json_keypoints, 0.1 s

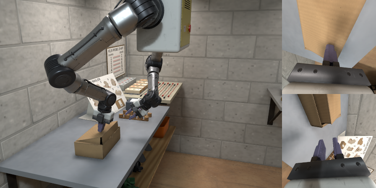R 235 -141 148, 79 4 -61, 61 3 79, 24. L 319 52 132, 22 1 -97, -97 -4 -22, 0. Base. Camera -247 1085 639, 31 -91 -27, -95 -32 -1
{"right": {"points": [140.0, -145.3, 221.0, 221.3, -141.5, 130.2, 248.2, -140.2, 165.0]}, "left": {"points": [292.2, 50.1, 249.2, 309.4, 51.2, 130.0, 328.8, 52.0, 134.5]}, "base": [0.0, 0.0, 0.000]}

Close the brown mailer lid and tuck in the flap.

{"right": {"points": [137.9, -201.3, 226.9, 221.9, -197.2, 138.6, 247.8, -196.1, 174.1]}, "left": {"points": [286.3, 49.9, 225.7, 301.3, 50.8, 106.2, 320.9, 51.6, 110.4]}}
